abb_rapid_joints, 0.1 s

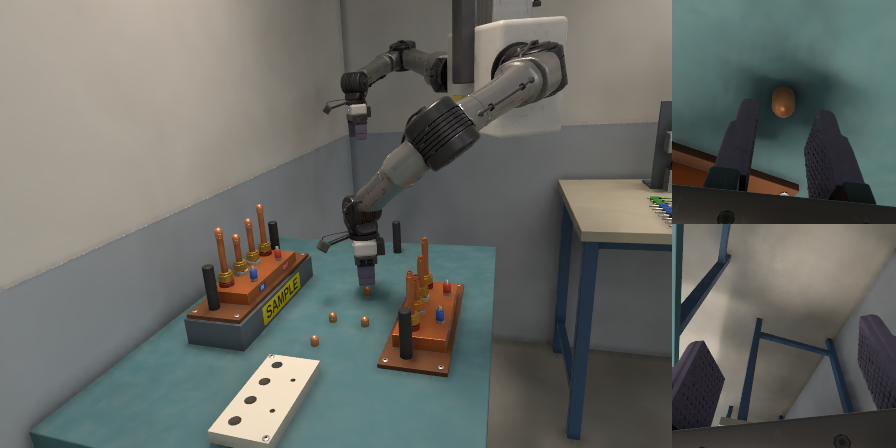R joints 5 103 -12 138 -87 75 -135, 308 -398 323, 0 0 -100, 0 -100 0, 94. L joints 77 35 -120 102 69 -57 -114, 442 178 49, 0 0 -100, -17 -98 0, 35. Torso joints 499. Base. Camera 675 1197 519, -16 -94 -30, -98 19 -8
T_ROB_R: MoveAbsJ [4.6,102.8,-12.3,137.6,-86.8,75.5,-134.7], vmax, fine, tool0;
T_ROB_R: g_MoveTo 94.0;
T_ROB_L: MoveAbsJ [77.0,35.4,-119.9,102.0,69.0,-56.8,-114.3], vmax, fine, tool0;
T_ROB_L: g_MoveTo 34.6;
Set_torso [498.9];
Set_base [0.0,0.0,0.0];

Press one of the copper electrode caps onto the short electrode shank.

T_ROB_R: MoveAbsJ [4.7,102.9,-12.5,137.7,-86.8,75.4,-134.7], vmax, fine, tool0;
T_ROB_L: MoveAbsJ [75.6,34.9,-120.1,100.3,68.1,-55.7,-114.6], vmax, fine, tool0;
Set_base [0.1,-0.1,0.0];
